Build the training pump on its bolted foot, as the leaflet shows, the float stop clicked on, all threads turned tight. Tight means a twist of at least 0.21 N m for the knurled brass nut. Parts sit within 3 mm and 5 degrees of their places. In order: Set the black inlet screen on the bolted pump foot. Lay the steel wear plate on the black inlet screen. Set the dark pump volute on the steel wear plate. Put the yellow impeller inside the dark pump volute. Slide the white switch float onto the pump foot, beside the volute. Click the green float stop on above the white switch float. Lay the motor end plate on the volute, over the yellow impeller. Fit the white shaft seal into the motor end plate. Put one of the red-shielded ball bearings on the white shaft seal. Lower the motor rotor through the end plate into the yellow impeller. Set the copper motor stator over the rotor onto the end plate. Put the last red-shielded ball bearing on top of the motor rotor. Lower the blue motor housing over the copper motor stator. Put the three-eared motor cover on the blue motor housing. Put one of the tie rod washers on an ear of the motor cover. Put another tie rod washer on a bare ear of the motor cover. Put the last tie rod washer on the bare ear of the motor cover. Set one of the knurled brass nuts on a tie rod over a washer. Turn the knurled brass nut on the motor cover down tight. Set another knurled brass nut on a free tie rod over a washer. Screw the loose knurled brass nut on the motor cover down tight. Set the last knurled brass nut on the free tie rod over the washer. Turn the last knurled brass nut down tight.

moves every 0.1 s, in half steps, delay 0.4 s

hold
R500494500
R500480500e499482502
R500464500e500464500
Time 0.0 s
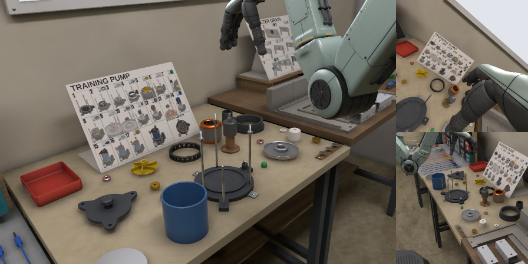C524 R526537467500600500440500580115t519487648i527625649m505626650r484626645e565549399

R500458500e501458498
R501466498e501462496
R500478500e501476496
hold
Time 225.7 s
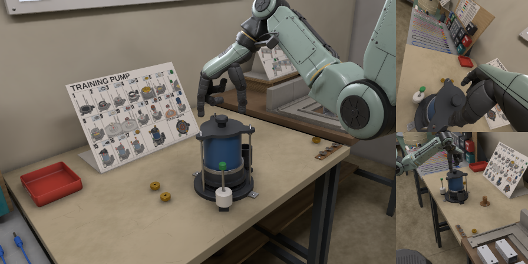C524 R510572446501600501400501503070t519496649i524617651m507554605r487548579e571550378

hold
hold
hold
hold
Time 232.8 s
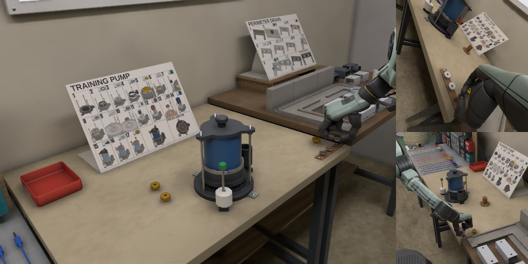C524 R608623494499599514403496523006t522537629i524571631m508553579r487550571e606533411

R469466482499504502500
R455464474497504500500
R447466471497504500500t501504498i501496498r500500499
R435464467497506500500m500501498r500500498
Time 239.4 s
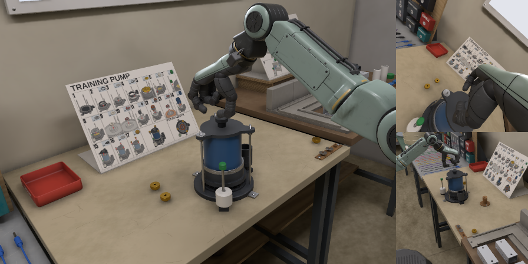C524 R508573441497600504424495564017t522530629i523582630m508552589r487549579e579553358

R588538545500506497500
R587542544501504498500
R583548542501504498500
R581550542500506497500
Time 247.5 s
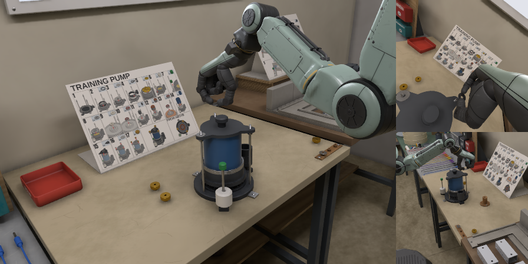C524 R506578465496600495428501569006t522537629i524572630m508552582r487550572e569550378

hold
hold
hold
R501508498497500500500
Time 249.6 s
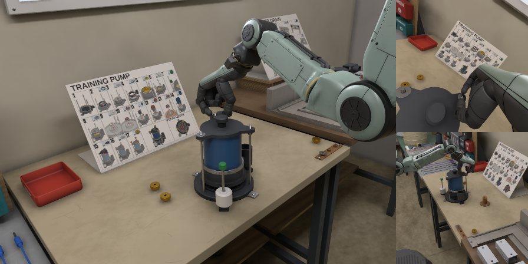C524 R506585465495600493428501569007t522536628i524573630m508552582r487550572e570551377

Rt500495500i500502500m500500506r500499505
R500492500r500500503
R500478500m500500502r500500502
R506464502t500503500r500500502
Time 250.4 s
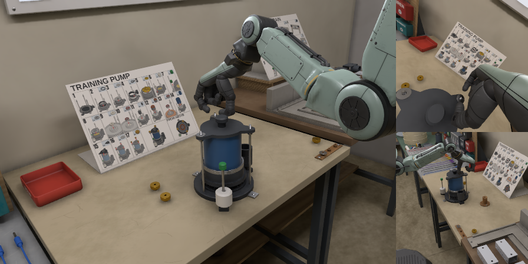C524 R506581465495600493428501569021t522527629i523581630m508552589r487549579e570550378

R585528516501502498500
R592536516503502500500
R592540516503502500500
R592540516504504498500
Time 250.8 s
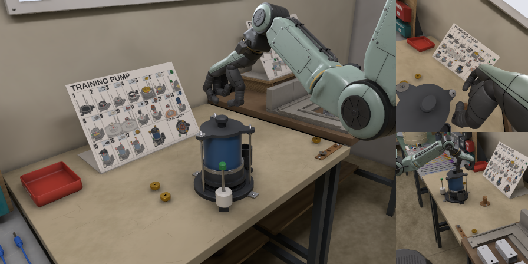C524 R517578467495600494429501570018t522529629i523582630m508552589r487549580e573551377

R592540516
R591540515504502498500
R591540518504504498500
R592542516502504497500
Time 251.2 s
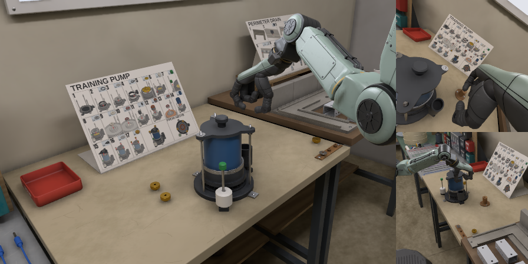C524 R537587470495600496430499571018t522530629i523582630m508552589r487549580e578552372

R591542515502502497500
R591542515504502498500
R590542517504504498500
R590542517504504498500
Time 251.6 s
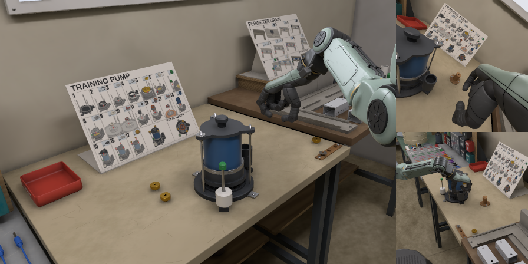C524 R558596474495600499432498573018t522530629i523582630m508552589r487549580e581552371

R590544517
R579550514502502497500
R565558513502504497500
R542554507
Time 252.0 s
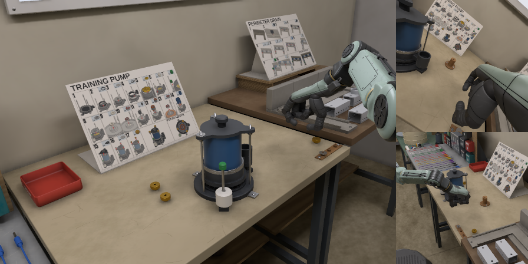C524 R578605478496600501433496574018t522530629i523582630m508552589r487549580e585552374

R519536501
R503522500
R498512499501500498500
R500506500
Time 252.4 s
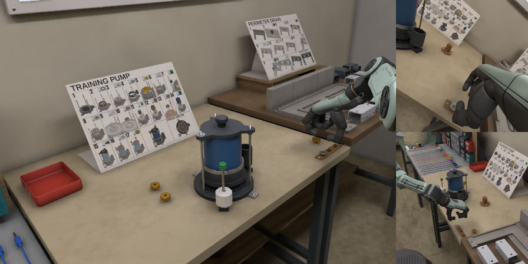C524 R593617481496600502434496575018t522530629i523582630m508552589r487549580e589550380

R500504500
hold
hold
R498514499
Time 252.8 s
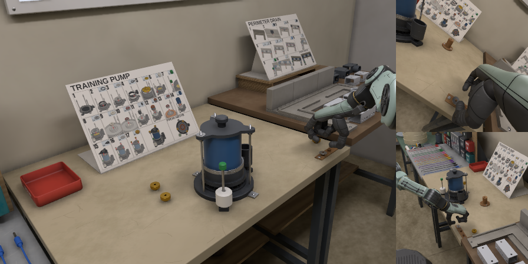C524 R593621480497600503434496575018t522530629i523582630m508552589r487549580e590550380

R498526499
R498528499
R500524500
R500520500
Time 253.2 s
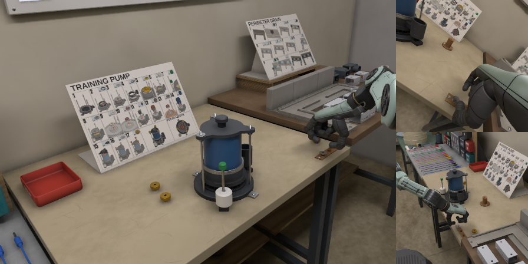C524 R593622480497600503434496575018t522530629i523582630m508552589r487549580e590550380

R500514500501500498500
hold
hold
Rt500501500i500499500
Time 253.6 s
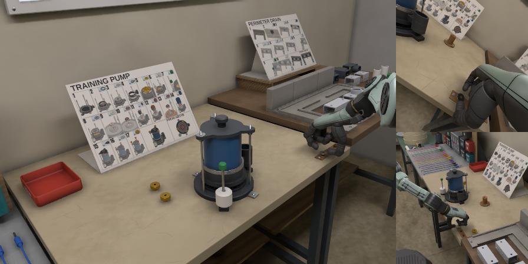C524 R593628480497600503434496575018t522530629i523582630m508552589r487549580e590550381

Rt500505500i500495500
hold
Ri501495500
Rt500502500i501495500
hold
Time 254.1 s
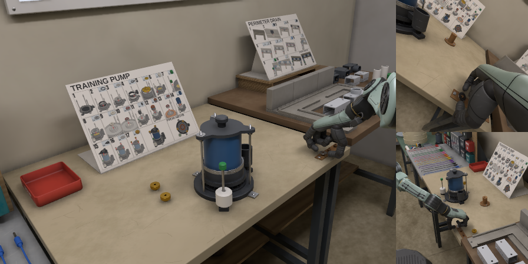C524 R593628480498600503434496575017t522531629i523582630m508552589r487549580e590550381

Rt500502500i500496500
Rt500503500i499500500
Rt500500499i500499499
R500502500t500501498i500497498m500500497r500500497
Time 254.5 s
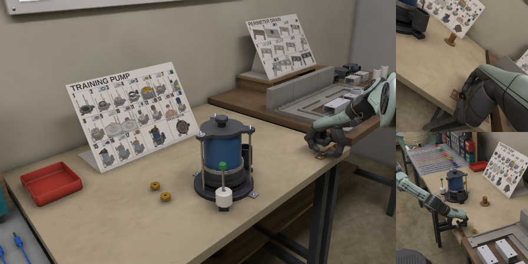C524 R593628480498600503434496575008t522536629i524575630m508552589r487549580e590550381

Rt500501499m500500496r500500496
Rt500502499i500496499m500500496
R500498500t500502500m500500496r500500497
R500490500m500500496r500500497
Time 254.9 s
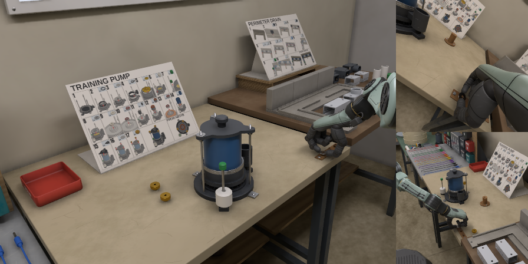C524 R593628480498600503434496575007t522537628i524574630m508552589r487549580e590550381

R500482500t500502500i501496499m500500496r500500497
R500476500r500501497
R501476498t500503499m500501498
R500484500t500504499r500501498
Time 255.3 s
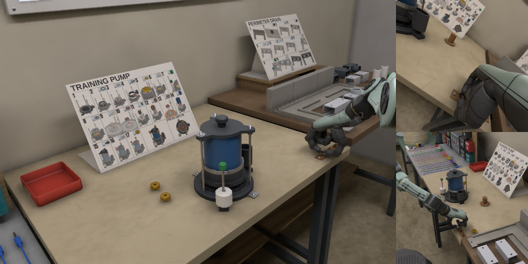C524 R593628480498600503434496575006t522537628i524573630m508552583r487549575e590550381

hold
R500500500
hold
R498498499
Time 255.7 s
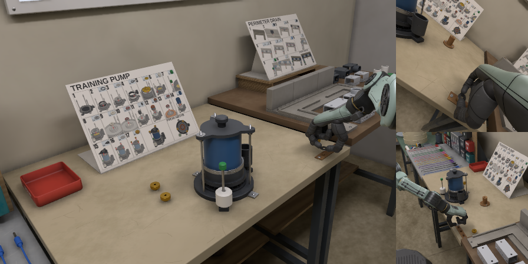C524 R593623480498600503434496575007t522537629i524572630m508553580r487550571e589550380

R488484493499506502500
R476468485499514502500
R461452476497522500500
R449442468497530500500m500500499
R442440464496532502500
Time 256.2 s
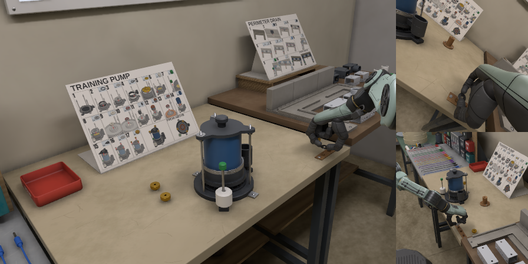C524 R592622480497600503435496576006t522537629i524572630m508553580r487550570e589550378

R440444463498534503500i500496499
R440448463498534503500t501504498m500500501
R440452463498534503500r500500501
R440456463498534503500m500500502
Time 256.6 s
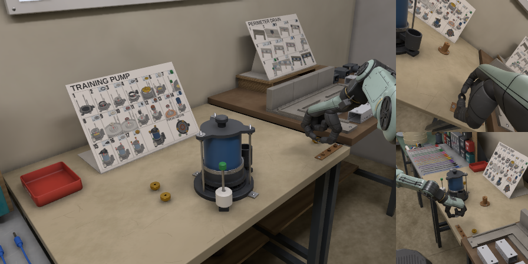C524 R583611474497600502450497587006t522537629i524572630m508553579r487550570e583553364

R440458463496534505500
R440458463496534505500
R440460463496534505500
R440460463498534503500
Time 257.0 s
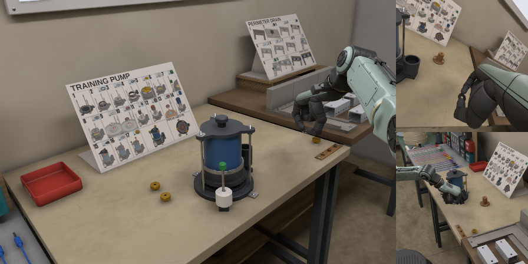C524 R570600466496600501475498597006t523537629i524572631m508553580r487550571e580553351

R440460463498534503500
R440460463498534506500
R440460463498534506500
R440462463496534505500
